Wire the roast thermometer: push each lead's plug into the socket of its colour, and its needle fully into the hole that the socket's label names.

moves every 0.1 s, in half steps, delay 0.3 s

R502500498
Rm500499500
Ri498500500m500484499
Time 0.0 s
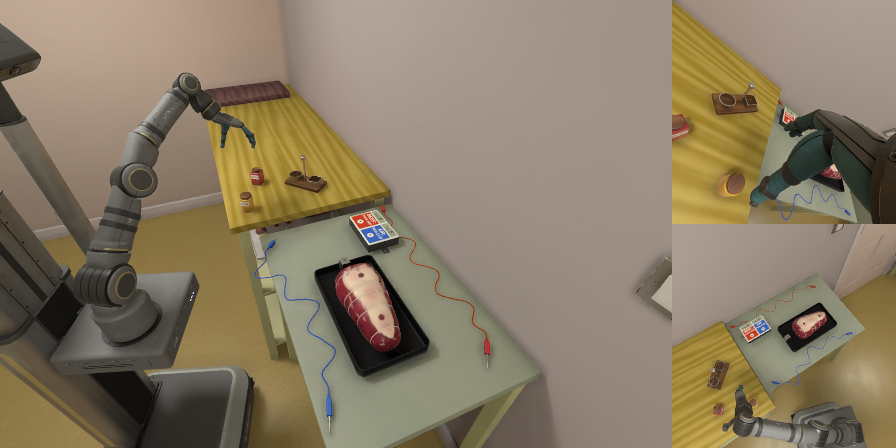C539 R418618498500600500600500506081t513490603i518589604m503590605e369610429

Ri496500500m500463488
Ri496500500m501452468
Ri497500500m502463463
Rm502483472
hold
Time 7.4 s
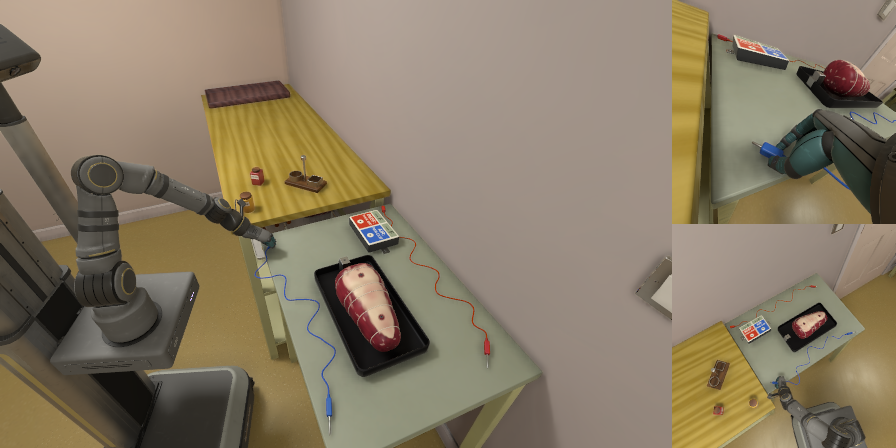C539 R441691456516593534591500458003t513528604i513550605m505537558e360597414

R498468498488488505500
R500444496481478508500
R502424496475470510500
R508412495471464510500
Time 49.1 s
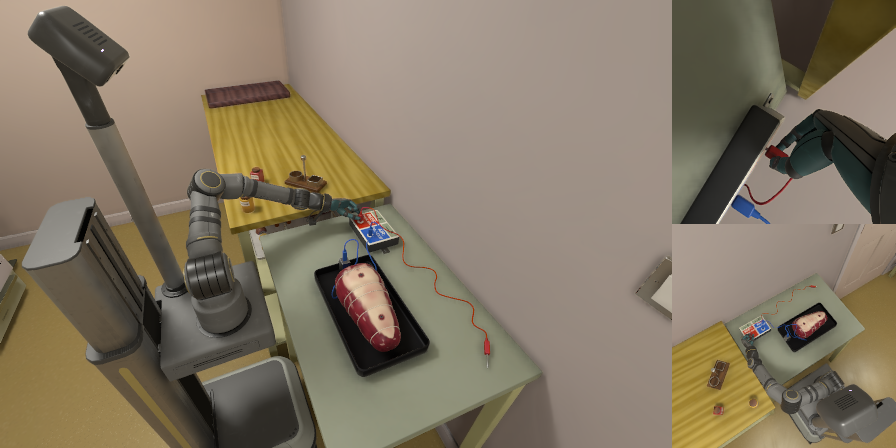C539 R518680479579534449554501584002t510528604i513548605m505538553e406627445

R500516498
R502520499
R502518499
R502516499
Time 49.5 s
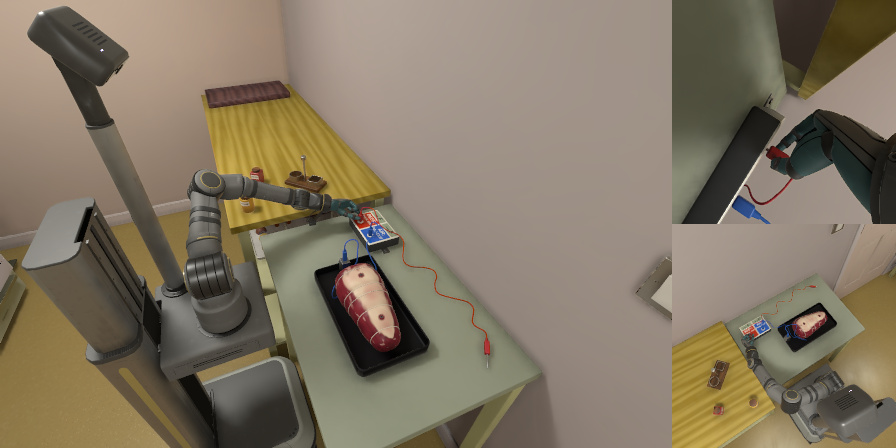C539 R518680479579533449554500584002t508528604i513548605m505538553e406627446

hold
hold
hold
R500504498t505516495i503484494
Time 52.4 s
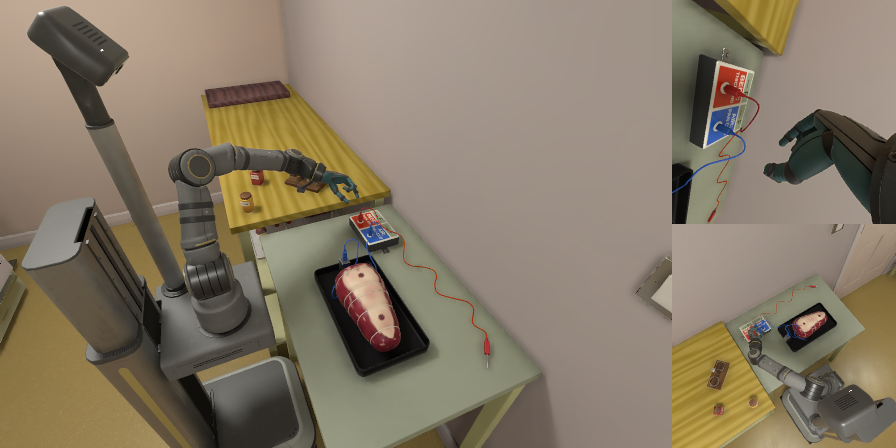C539 R510650464557551436575500567018t513518605i512561606m506537562e412599423

hold
hold
hold
hold
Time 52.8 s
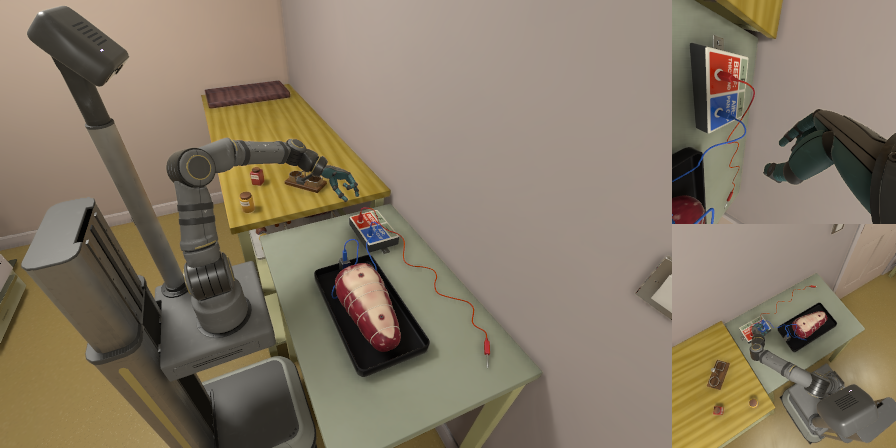C539 R509643458546558433582500557018t513518605i512561606m506537562e414596418

B500495500
B500483500
B501468500
R504498493502500500500 B502454500
B502445501
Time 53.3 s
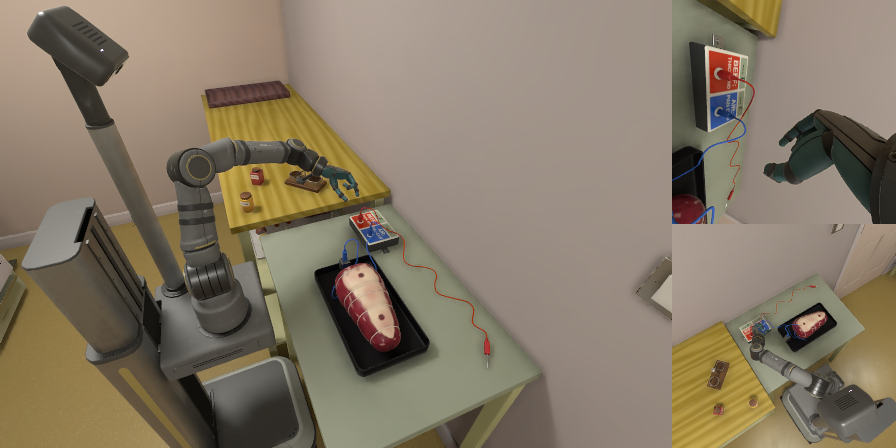C539 R509643458546558433582501557018t513518605i512561606m506537562e414596417

B502442501
B502446501
B502455500
B501469500
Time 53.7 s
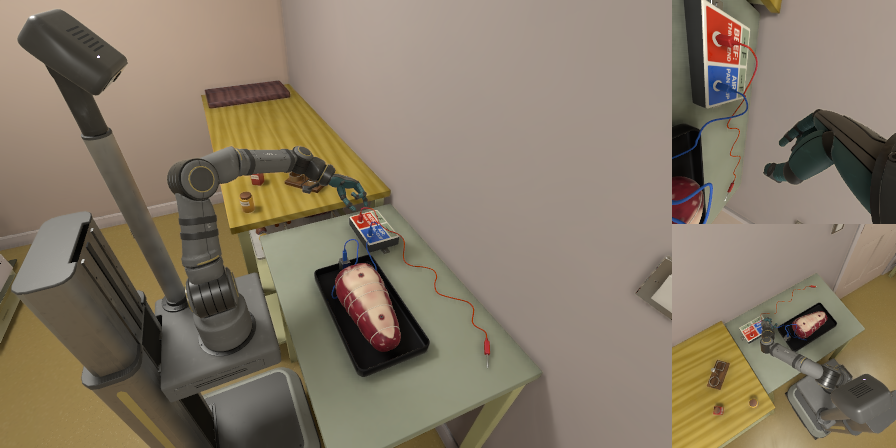C539 R516643442546558433582500557018t513518605i512561606m506537562e421595401

B501485500
hold
hold
hold
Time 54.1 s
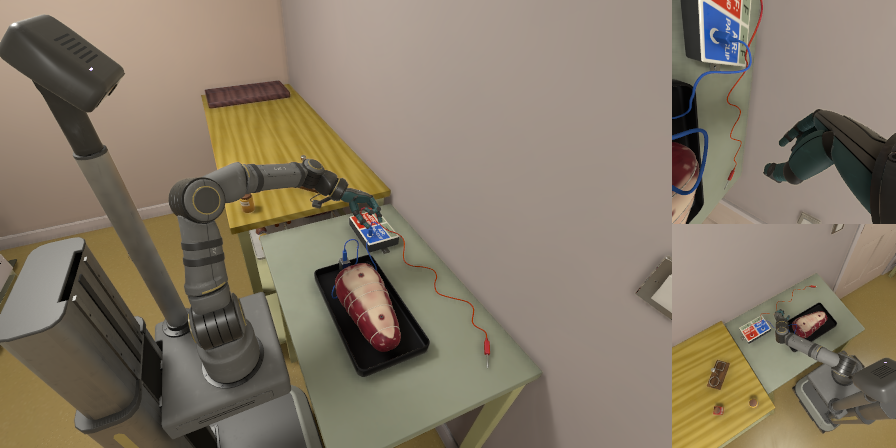C539 R524643424546559434582500557018t513518605i512561606m506537562e429595384

hold
R519504482503506503500
R539508466507512504500
R570516443513522507500
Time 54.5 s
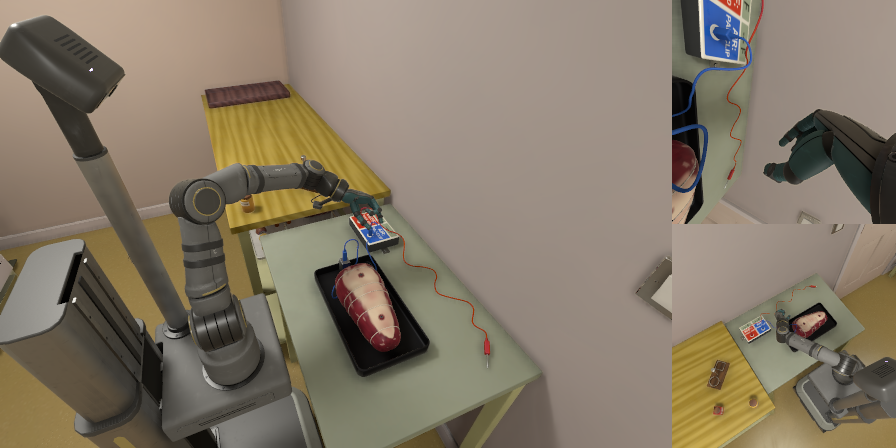C539 R524643424546558433582500557018t513518605i512561606m506537562e429595383

R593522424518530511500
R606528411522536512500
R614532407524538510500
R614536405525538508500
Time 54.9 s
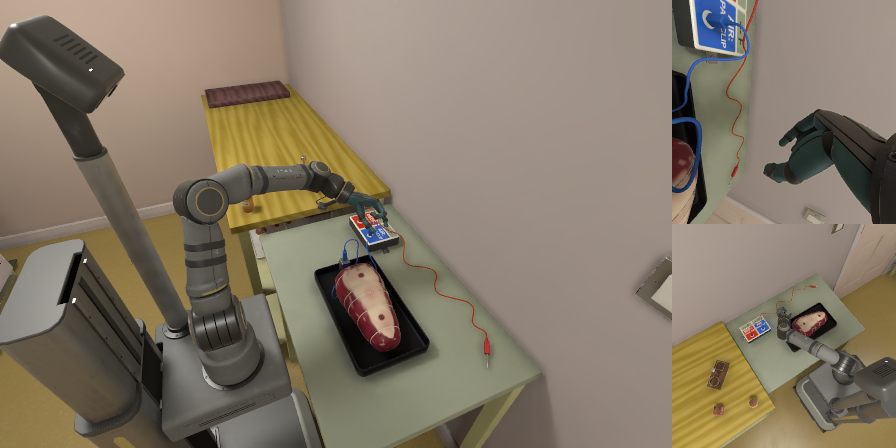C539 R529644420542561433585500553018t513518605i512561606m506537562e431596384

R614538405525538508500
R615540403525538506500
R613542402525538506500
R613546402526538504500
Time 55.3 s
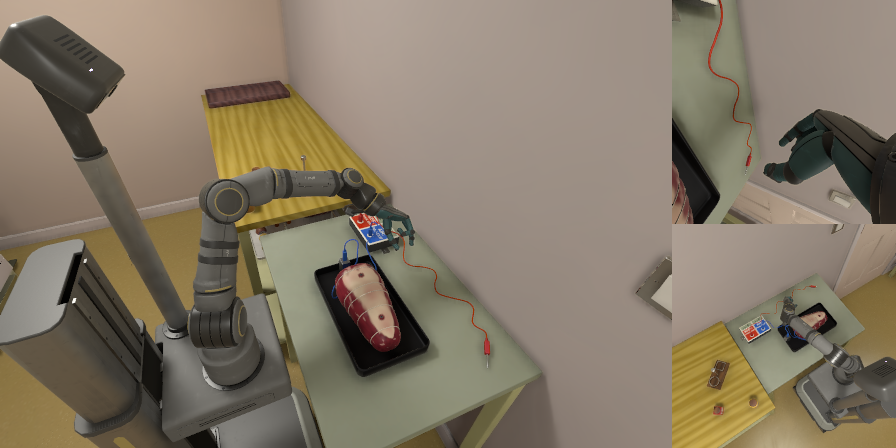C539 R545649406524571434594500535018t513518605i512561606m506537562e442599389

R611550402526536502500
R609554401527538500500
R606556403527538498500
R604562404527538498500
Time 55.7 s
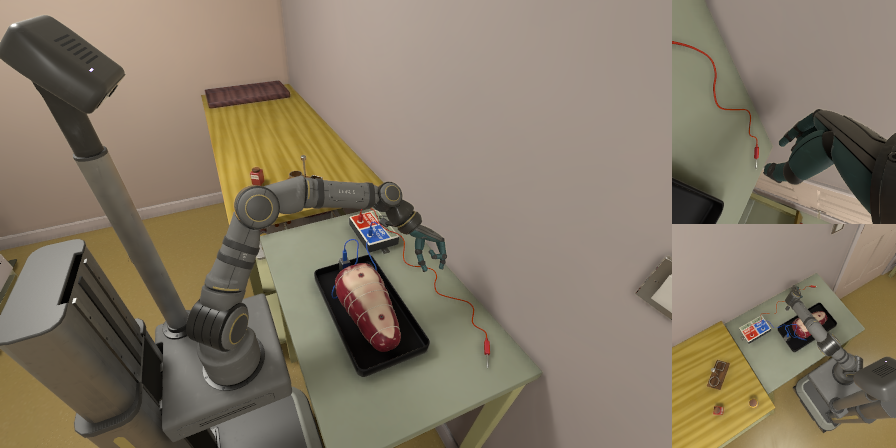C539 R562656392508580441599501515018t513518605i512561606m506537562e458605390

R599568407528536497500
R588576410526536496500
R575578420524534494500
R552574439518528494500
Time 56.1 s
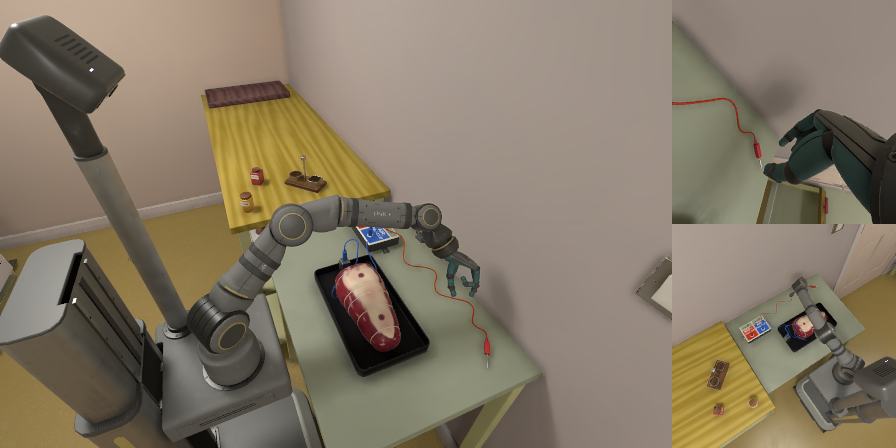C539 R578665378497588452600500494018t513518605i512561606m506537562e476616386

R533564459514520495500
R516542477509512496500
hold
hold
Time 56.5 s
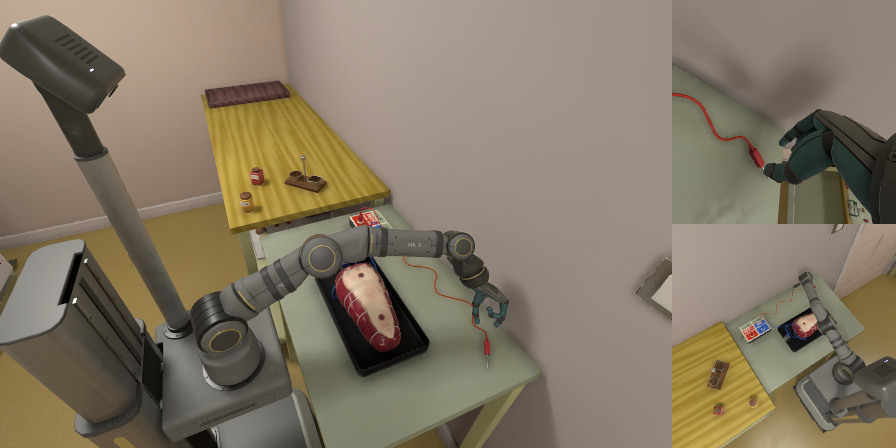C539 R590676366491593464597500477018t513518605i512561606m506537562e491630377

hold
hold
hold
hold
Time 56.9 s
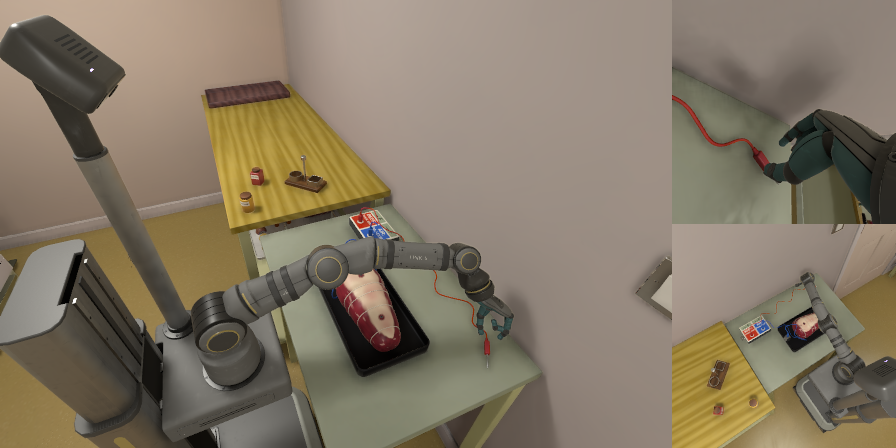C539 R593682363490595469595500470018t513518605i512561606m506537562e493634374

hold
hold
R498500500
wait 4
R499506498t500503500i500497500
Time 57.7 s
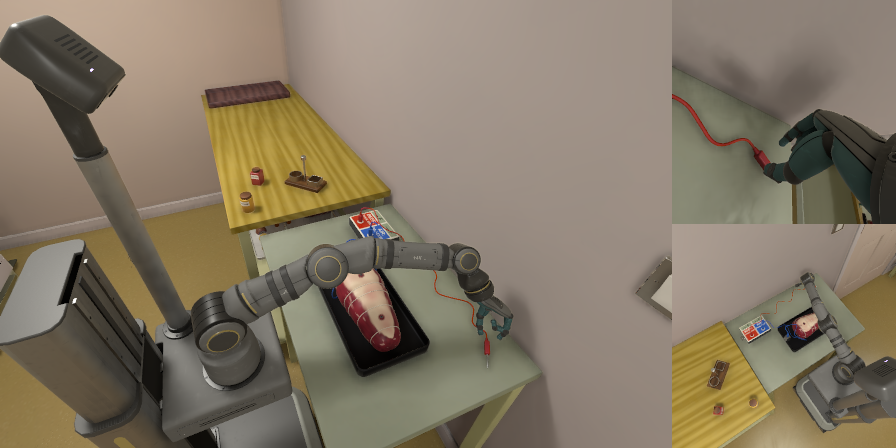C539 R592683363491595469595500470018t513518605i512561606m506537562e493634375

R498516493t501507499i501493499m500500499
R496528491500502500500t500502500i500498500m500500501
R495538486t500506499i500494499m500500499
R495536486t500503500i500496500m500500501
R495530488
R498518493t500502500i500497500
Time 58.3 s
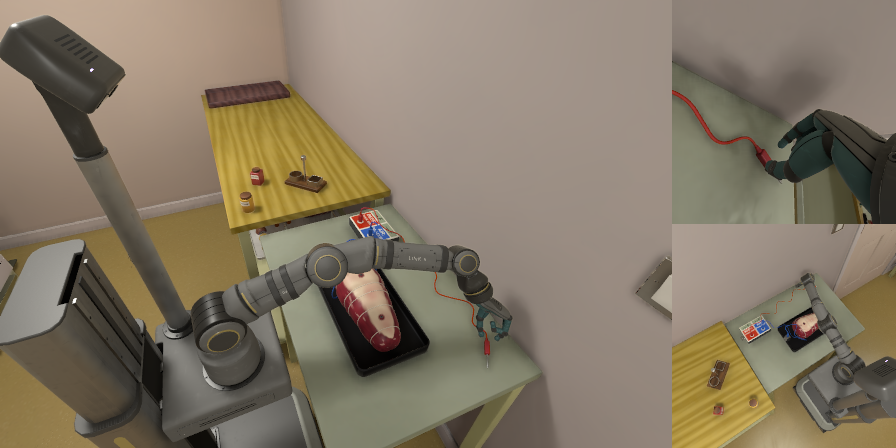C539 R592684362491595469595500470013t513521604i513557605m506537562e493633375

Rt499503500i500496500
hold
Rt500503500i501496500
Rt500503500i500496500
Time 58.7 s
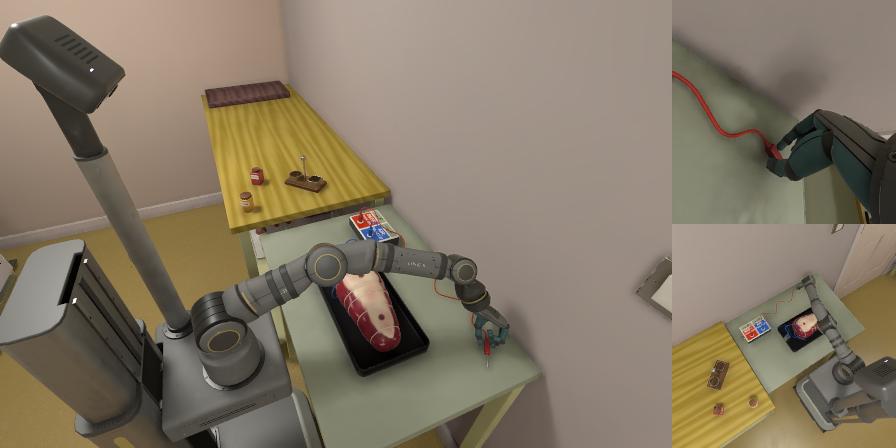C539 R591690360490595469595500469007t513525604i513553605m506537562e493634376

Rt501500500i500499500
Rt501504499i501495498m500500499
Rt501508497i502492496m500500497
R500498500t501510497i502491497
R498486500504494499500i501491497m500500497
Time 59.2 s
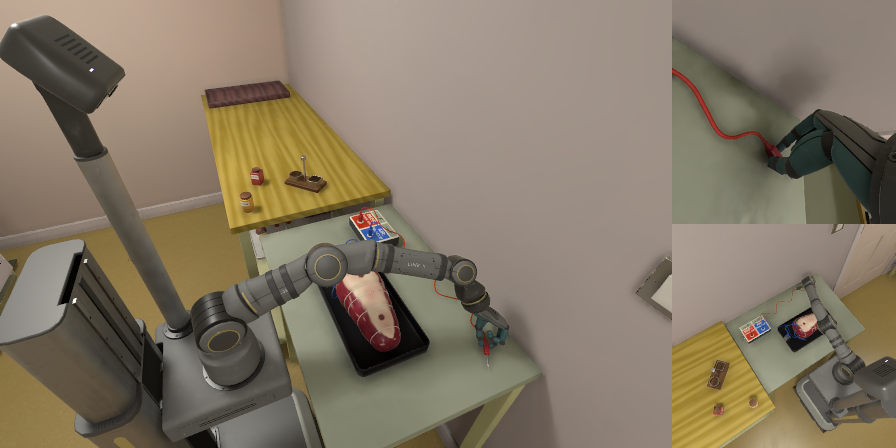C539 R591690360490595469595500469003t513527604i513550606m506537562e493634376

R496470499511488497500m500500497
R492450500522480495500
R485434502528472495500m500500497
R476424504534468494500
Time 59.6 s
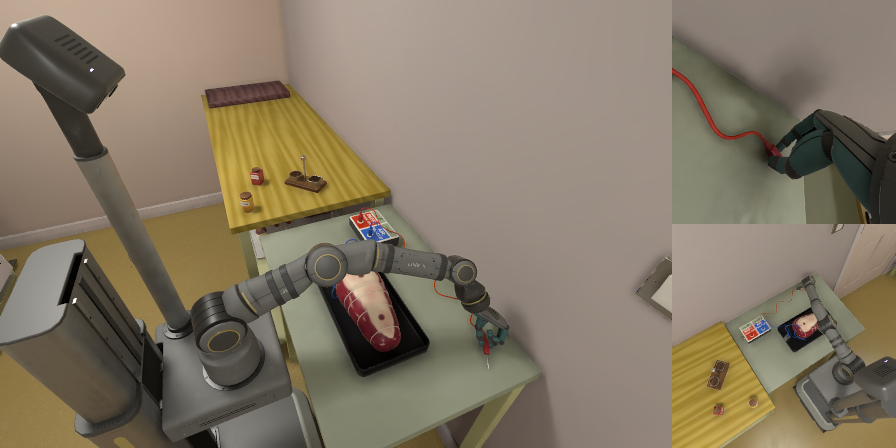C539 R591690360490595469595500469002t513528604i514549605m506537560e492633376

R469420509536466495500
R462422513536464497500m500500498
R454426518536464497500
R450430521537464499500
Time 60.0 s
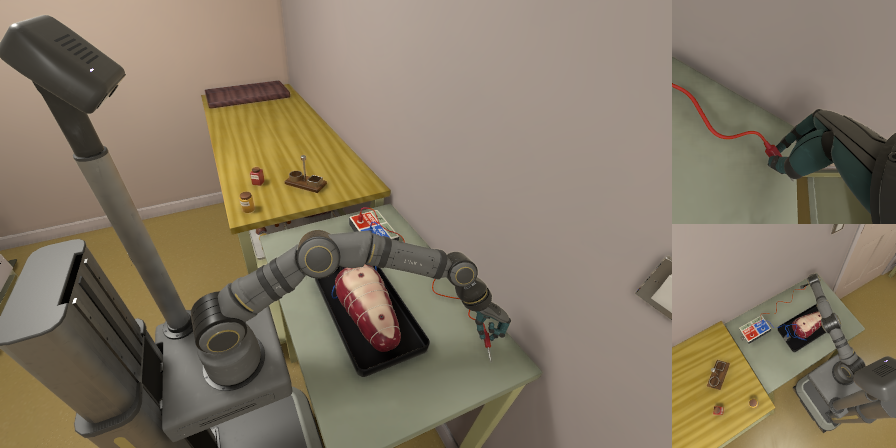C539 R590682361496598481598500482002t513528604i513548605m506537556e488621372

R445436521537464501500t500510497m500500498
R443440523536464505500
R440446526538464505500
R438448528537464507500
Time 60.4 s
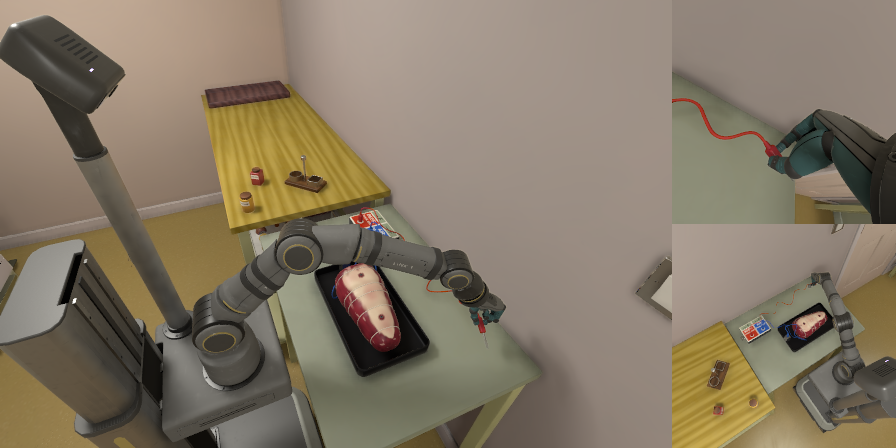C539 R583670364500600500600500501002t513528604i513548605m506537555e480608362

R437454530537464509500
R435458529536462511500
R435462529536462513500
R433466531535464515500
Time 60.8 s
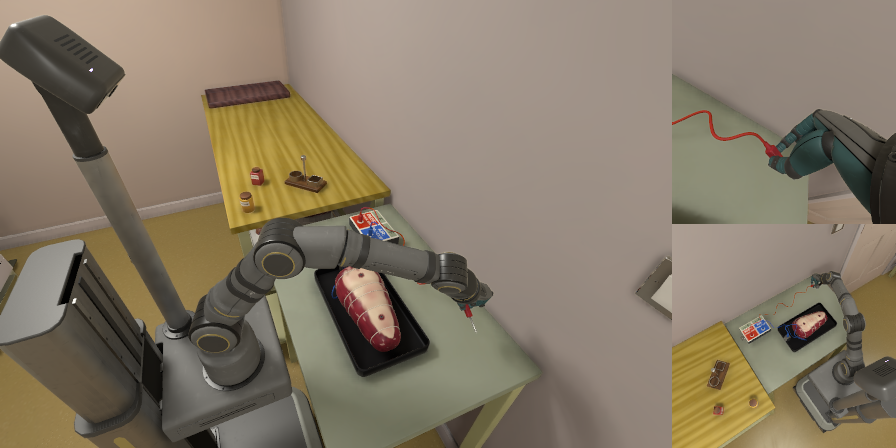C539 R575662368497599517598500518002t512528604i513548605m506537553e474601353

R433468531535464517500
R432472533534464519500
R430474532532464520500
R430476534532464522500
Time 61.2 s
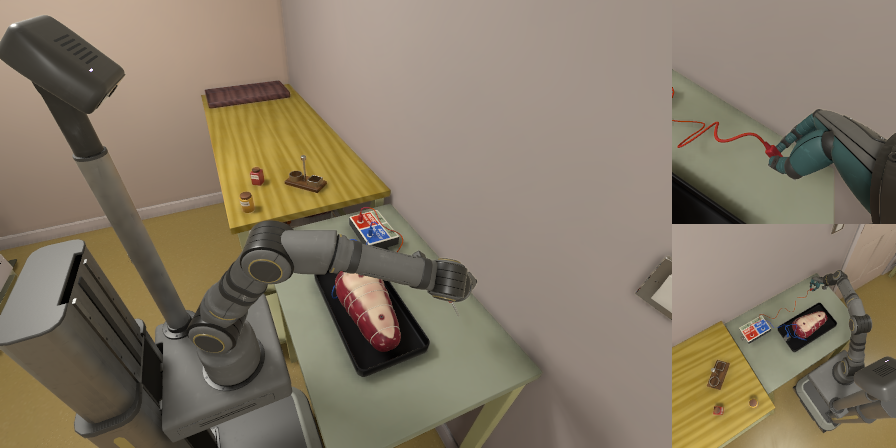C539 R565656373487593533593500537002t512528604i513548605m506537553e471599349

R430478534531464524500
R430482534529464524500
R432484535529464526500e512508501
R429486536527464525500
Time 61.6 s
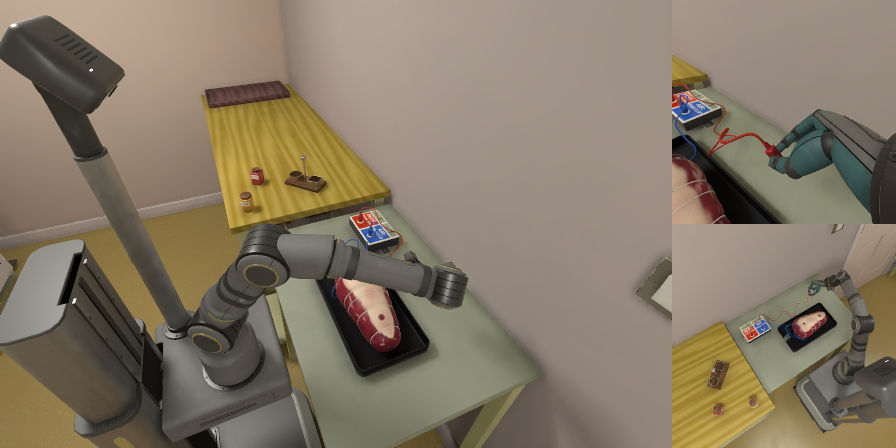C539 R552650380469583546583500556002t512528604i513548605m506537553e470598346

R429488538526464527500
R428492540524464529500
R428496540523464530500
R429498538521464532500
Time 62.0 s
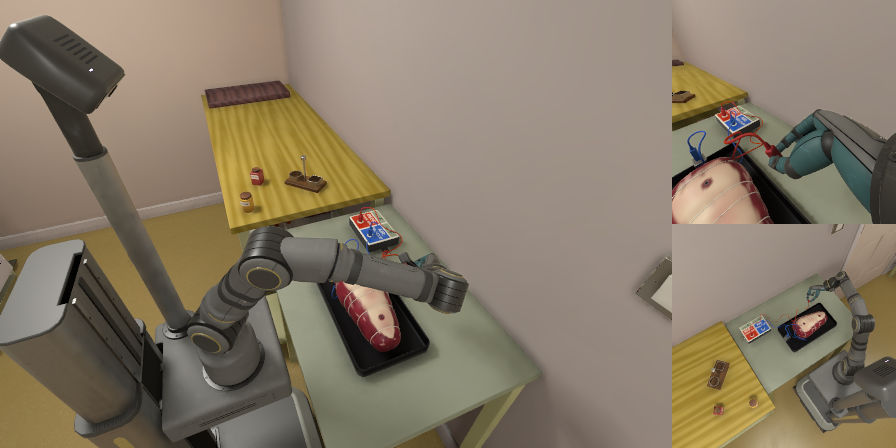C539 R540647385449570550570500571002t512528604i513548605m506537553e471599346

R429502538519464531500
R431508537517466531500t502509497m500501499
R436514536515468531500
R450518529512474526500
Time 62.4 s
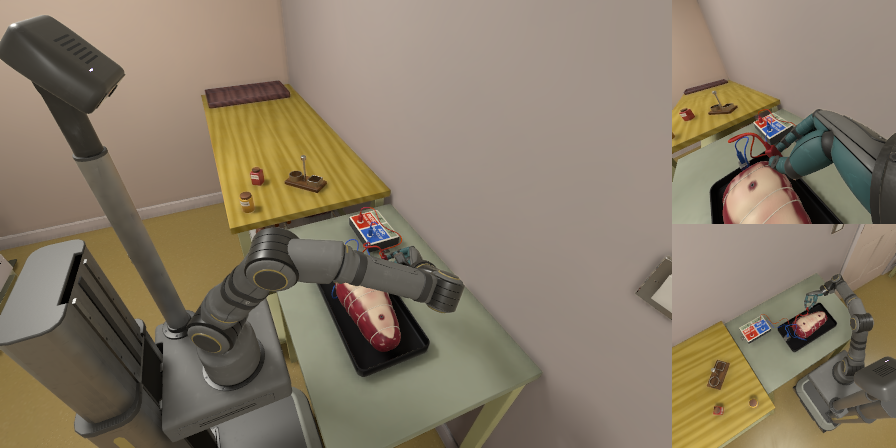C539 R528646391430554547555500583002t512528604i513548605m506537553e473601346

R466522520509480521500
R483516510505486512500
R493510504
hold
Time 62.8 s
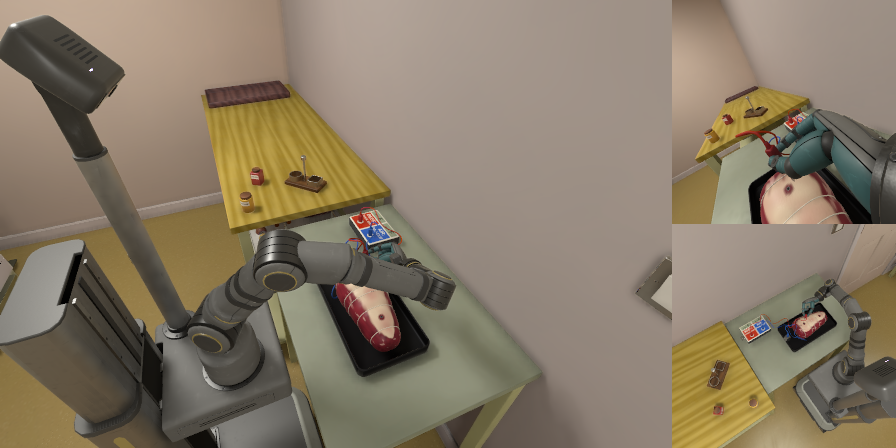C539 R518647397415538537540500592002t513528604i513548605m506538552e476603347

hold
hold
hold
hold
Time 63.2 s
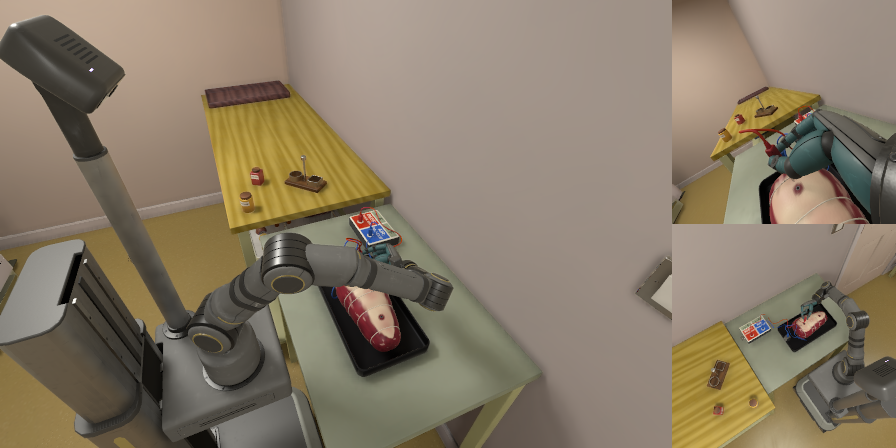C539 R515649398411533533535500594002t513528604i513548605m506538552e478604348

hold
R505504497497500505500
R510510494495500511500
R512512495
R507512496
R504512499
R500512498
R500514500
